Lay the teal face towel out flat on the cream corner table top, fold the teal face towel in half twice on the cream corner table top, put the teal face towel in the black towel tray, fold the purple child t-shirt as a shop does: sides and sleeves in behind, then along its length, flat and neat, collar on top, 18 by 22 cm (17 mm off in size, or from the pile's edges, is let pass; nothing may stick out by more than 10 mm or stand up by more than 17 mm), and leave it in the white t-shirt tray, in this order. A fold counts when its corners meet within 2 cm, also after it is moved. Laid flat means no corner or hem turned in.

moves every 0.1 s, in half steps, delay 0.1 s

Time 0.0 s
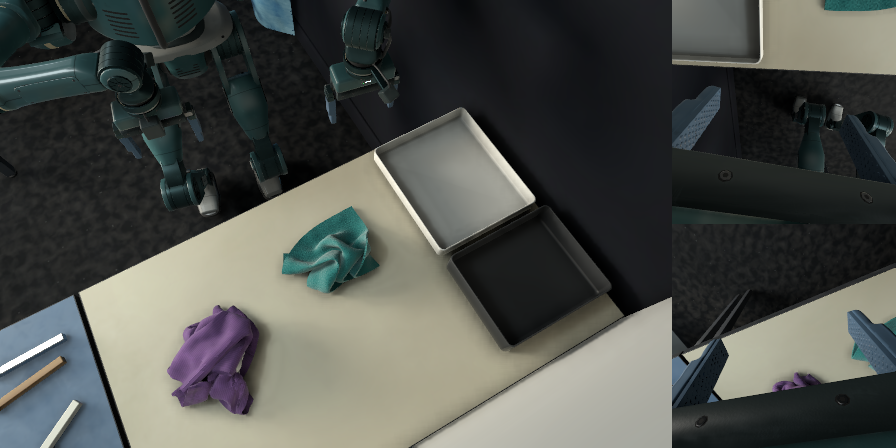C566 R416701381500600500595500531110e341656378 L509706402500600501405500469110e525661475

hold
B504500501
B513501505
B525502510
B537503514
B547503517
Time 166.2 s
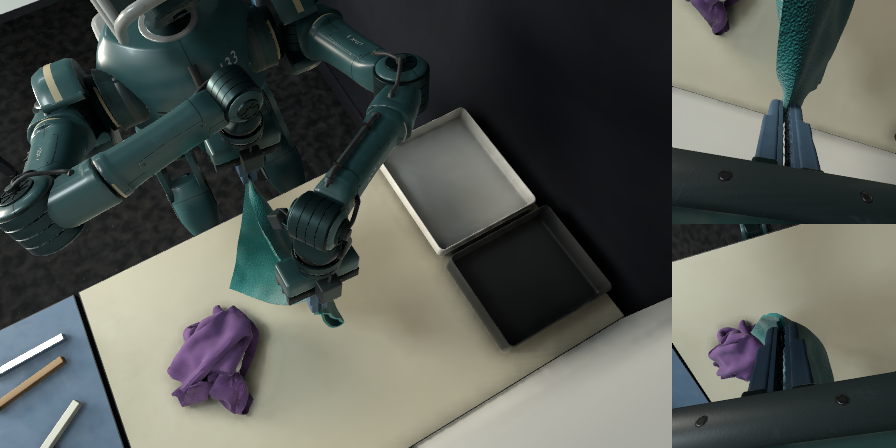C566 R455690356489599495588512546004e401644318 L487691297494597476587517546004e523656377

R445488470497500503500e439482496 L443488471493502505500
R461494481499500504500e460494495 L461494481495500503500
R480498489 L482498488
hold
hold
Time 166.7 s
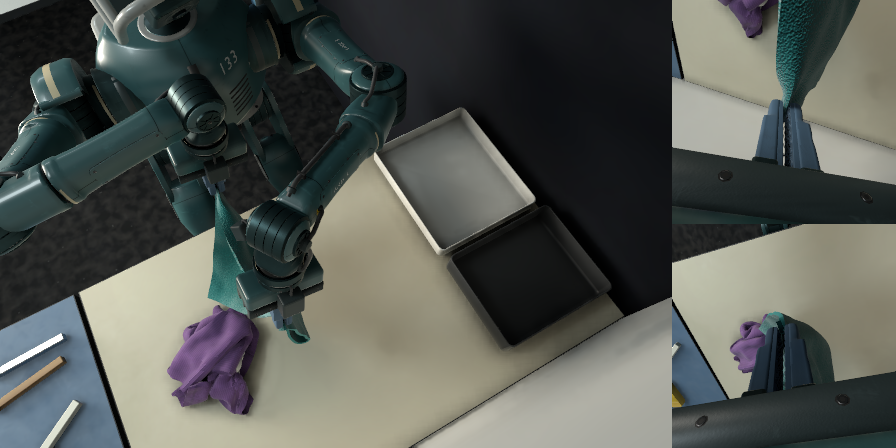C566 R444688350487599494588514546004e386641316 L476688291491596472587521544004e513655372

hold
hold
hold
hold
hold
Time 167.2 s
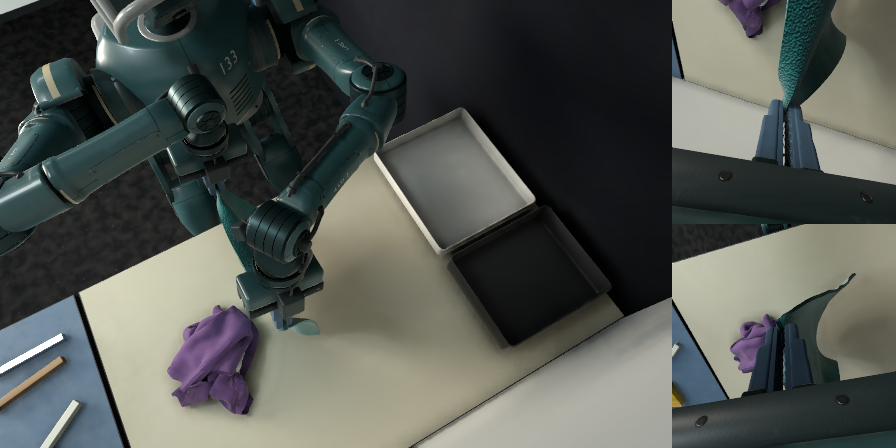C566 R444688350487599494588514546004e386641316 L476688291491596472587521544004e513655372

hold
hold
hold
hold
hold
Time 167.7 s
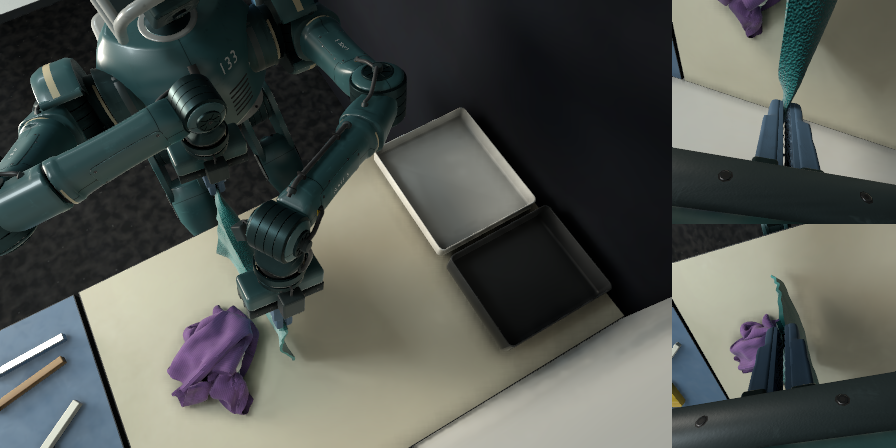C566 R444688350487599494588514546004e386641316 L476689291491596472587521544004e513655372

hold
hold
hold
hold
hold
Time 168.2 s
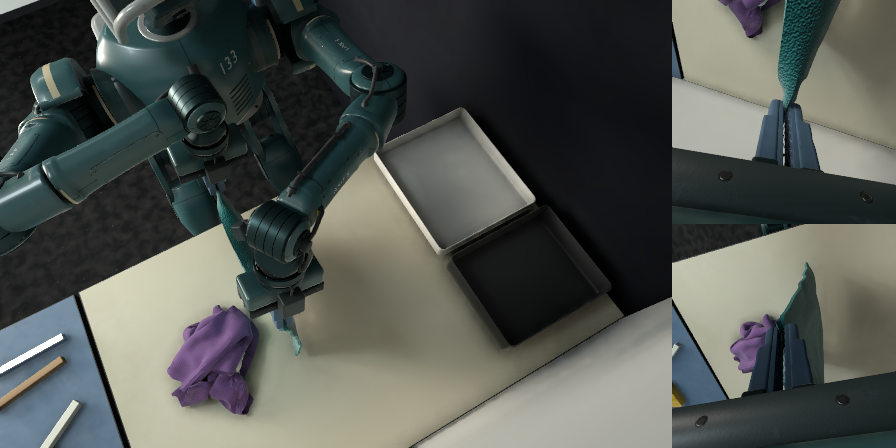C566 R444688350487599494588514546004e386641316 L476688291491596472587521544004e513655372

hold
hold
hold
hold
hold
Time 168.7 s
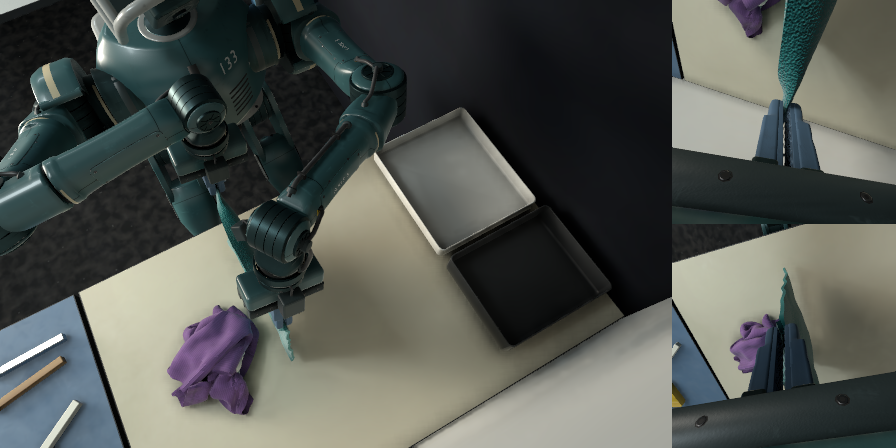C566 R444688350487599494588514546004e386641316 L476688291491596472587521544004e513655372

hold
hold
hold
hold
hold
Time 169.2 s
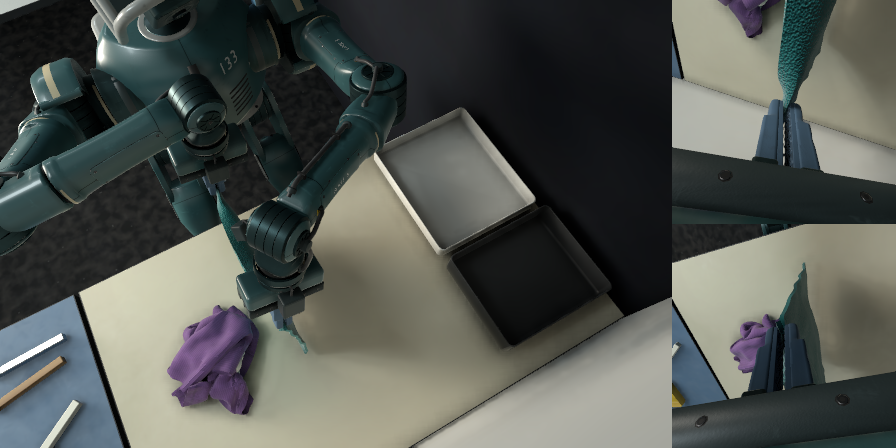C566 R444688350487599494588514546004e386641316 L476688291491596472587521544004e513655372

hold
hold
hold
hold
hold
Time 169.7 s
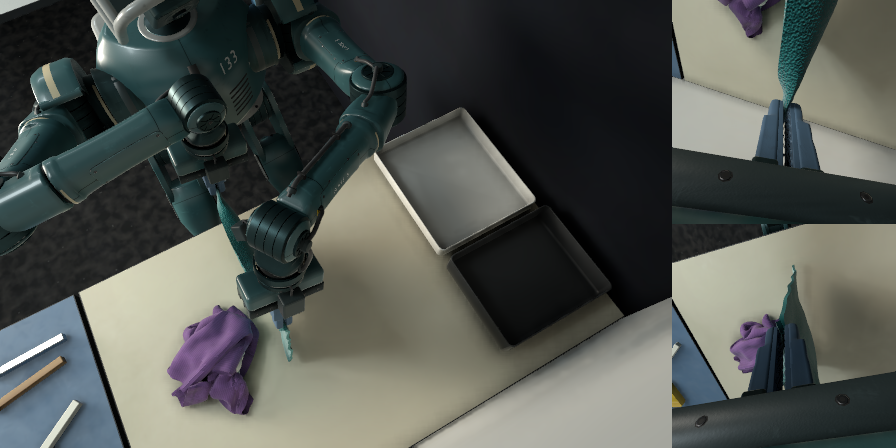C566 R444688350487599494588514546004e386641316 L476688291491596472587521544004e513655372

hold
hold
hold
hold
hold
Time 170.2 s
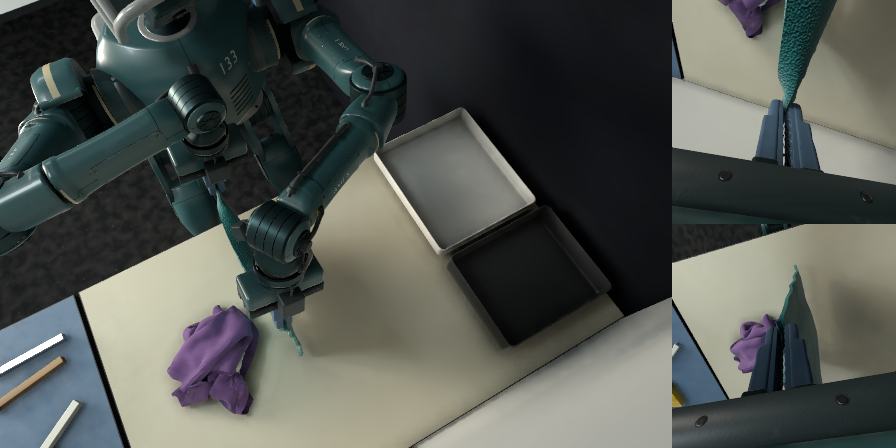C566 R444688350487599494588514546004e386641316 L476688291491596472587521544004e513655372

hold
hold
hold
hold
hold
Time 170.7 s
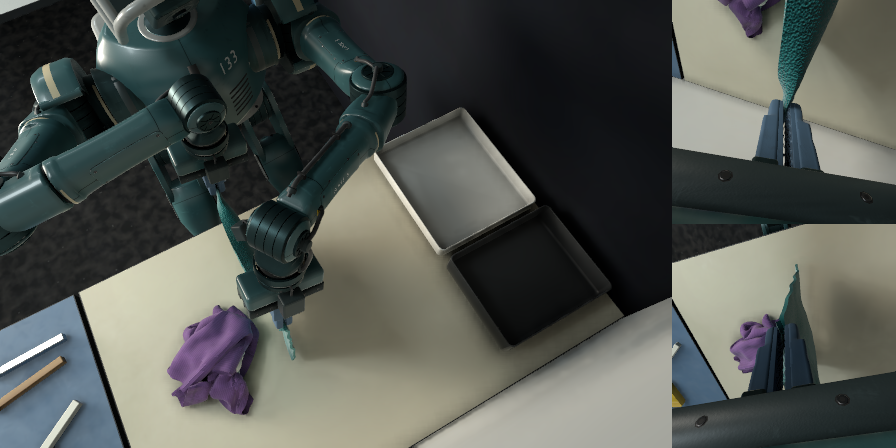C566 R444688350487599494588514546004e386641316 L476688291491596472587521544004e513655372

hold
hold
hold
hold
hold
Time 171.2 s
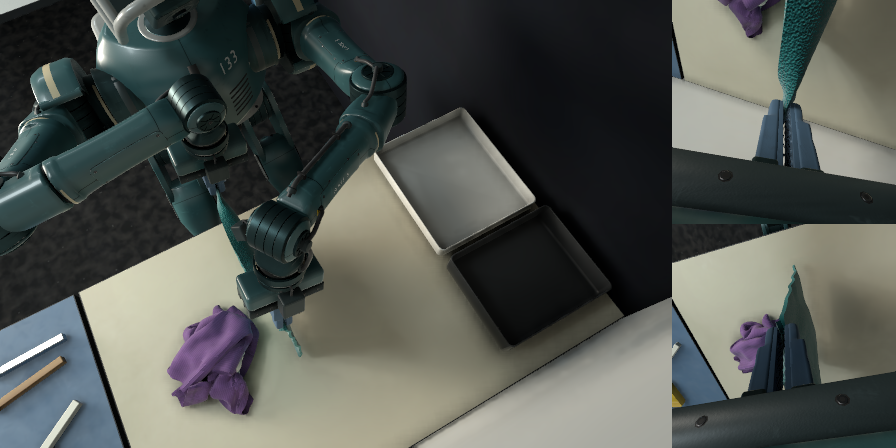C566 R444688350487599494588514546004e386641316 L476688291491596472587521544004e513655372

hold
hold
hold
hold
hold
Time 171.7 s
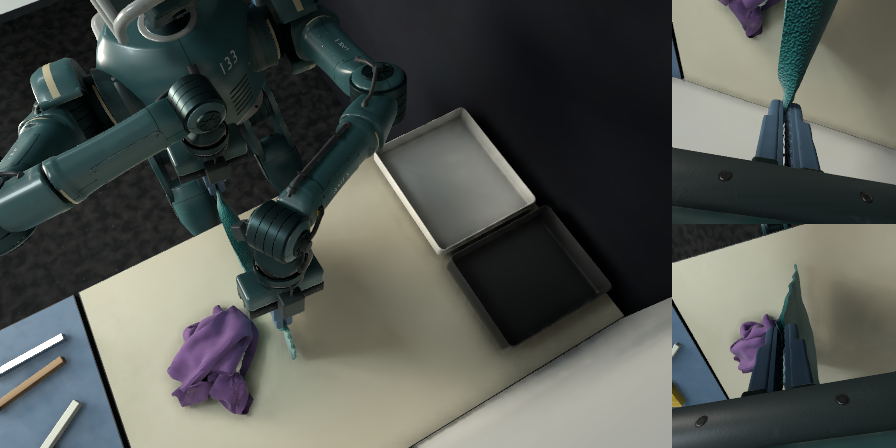C566 R444688350487599494588514546004e386641316 L476688291491596472587521544004e513655372

hold
hold
hold
hold
hold
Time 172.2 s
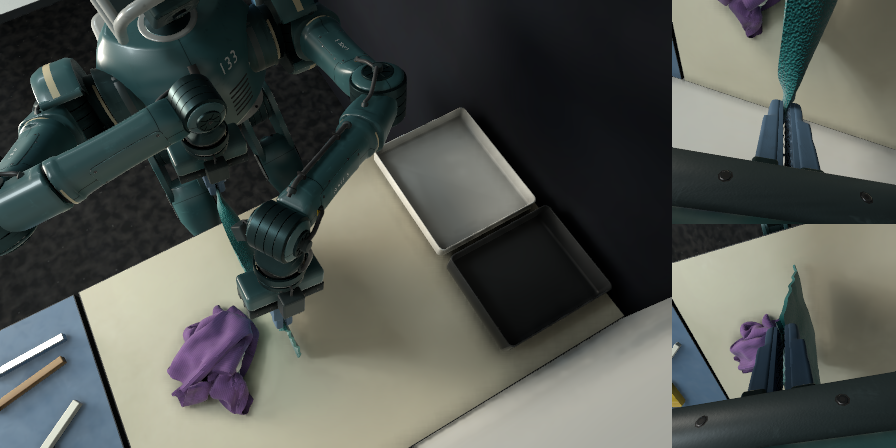C566 R444688350487599494588514546004e386641316 L476688291491596472587521544004e513655372

hold
R511506506500500497500 L509506508501500498500
R523512513502500494500 L521514515505500497500
R535520521505498491500 L535522521509500495500
R545526524505498488500 L543526523511500493500
R546528525503500490500 L545530524511500493500e524504515
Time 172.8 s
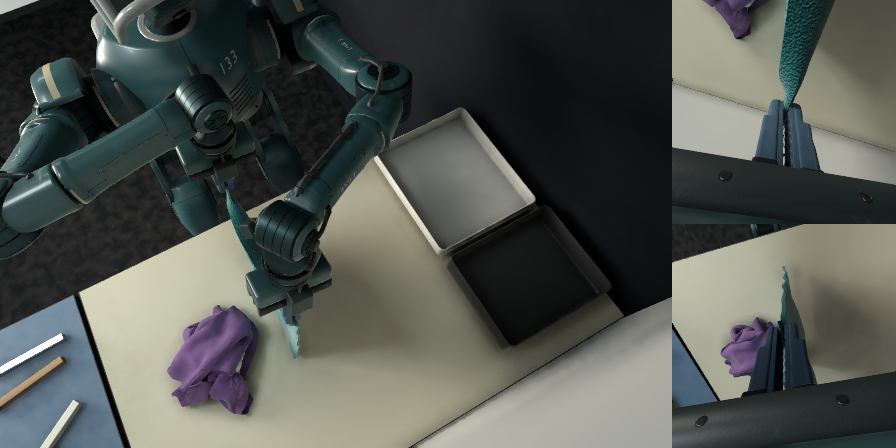C566 R449691353491600496588510547004e390642315 L480691294494597476588517545004e516656373

R546530525502500494500 L545530524511500493500
R545532524503500497500 L545530524511500493500
R543532523503500497500 L544532526511500496500
R543532523502500494500e539508512 L545534524511498496500
R543532523e541508513 L543532523508500496500
